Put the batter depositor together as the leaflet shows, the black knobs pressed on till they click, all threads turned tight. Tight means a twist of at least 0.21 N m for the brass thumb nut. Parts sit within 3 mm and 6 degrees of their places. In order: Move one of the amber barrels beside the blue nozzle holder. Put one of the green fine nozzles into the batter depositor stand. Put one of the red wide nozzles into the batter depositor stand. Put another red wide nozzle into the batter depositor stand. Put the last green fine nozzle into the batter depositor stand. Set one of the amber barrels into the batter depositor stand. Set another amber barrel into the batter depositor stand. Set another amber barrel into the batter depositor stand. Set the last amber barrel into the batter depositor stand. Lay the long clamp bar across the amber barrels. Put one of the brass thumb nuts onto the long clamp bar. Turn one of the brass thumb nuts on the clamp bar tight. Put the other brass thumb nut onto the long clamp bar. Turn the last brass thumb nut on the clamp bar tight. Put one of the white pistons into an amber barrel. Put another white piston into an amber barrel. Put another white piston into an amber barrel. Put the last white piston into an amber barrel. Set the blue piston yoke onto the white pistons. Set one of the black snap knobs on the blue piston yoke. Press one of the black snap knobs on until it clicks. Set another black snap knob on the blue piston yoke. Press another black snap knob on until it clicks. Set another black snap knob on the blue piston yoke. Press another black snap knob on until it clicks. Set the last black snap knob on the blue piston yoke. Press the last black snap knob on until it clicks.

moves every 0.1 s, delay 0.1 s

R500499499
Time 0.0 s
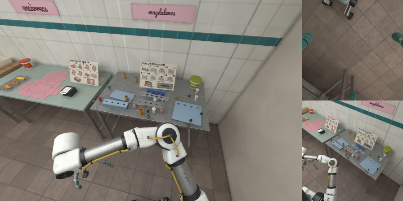C547 R422679293500600500400500494175t500404700i583548700m417548700e513612304 E496546

Rt500506500i495497500m505497500
Rt500512500i490494500m510494500
Rt500512500i490494500m510494500
Rt500511500i491495500m509495500
Rt500511500i490495500m510495500
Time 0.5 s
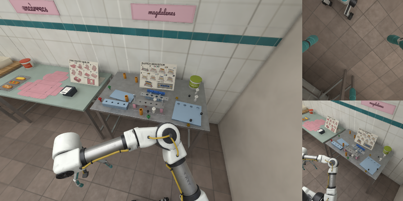C547 R422679293500600500400500494156t500416700i573542700m427542700e513612304 E496546

Rt500511500i491495500m509495500
Rt500511500i491495500m509495500
Rt500511500i491494500m509494500
Rt500511500i491494500m509494500
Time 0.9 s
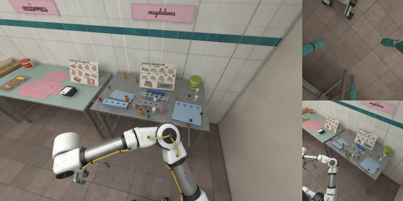C547 R422679293500600500400500494129t500430700i562536700m438536700e513612304 E496546

Rt500511500i490494500m510494500
Rt500511500i490495500m510495500
Rt500511500i490495500m510495500
Rt500512500i490494500m510494500
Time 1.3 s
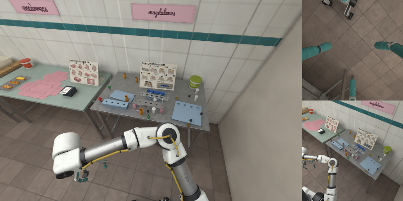C547 R422679293500600500400500494099t500445700i549528700m451528700e513612304 E496546

Rt500512500i490494500m510494500
Rt500512500i490494500m510494500
Rt500512500i489494500m511494500
Rt500506500i491495500m509495500
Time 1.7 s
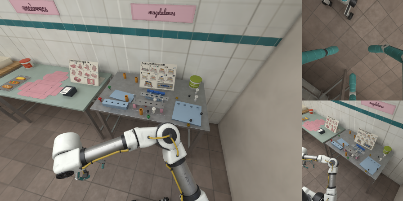C547 R422679293500600500400500494069t500461700i536521700m464521700e513612304 E496546

Rt500504500i495497500m505497500
Rt500505499i495497499m505497499
Rt500501500i499499500m501499500
hold
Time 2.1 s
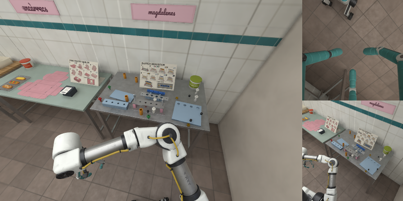C547 R422679293500600500400500494049t500470700i527516700m473516700e513612304 E496546

Rt500498500
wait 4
R500498498
hold
R499498498
hold
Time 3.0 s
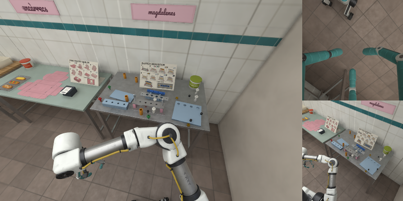C547 R422679293500600500400500494049t500469699i527515700m473515700e513611304 E496546

hold
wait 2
R500497498
R500492498e499506505
R500485498e498507507
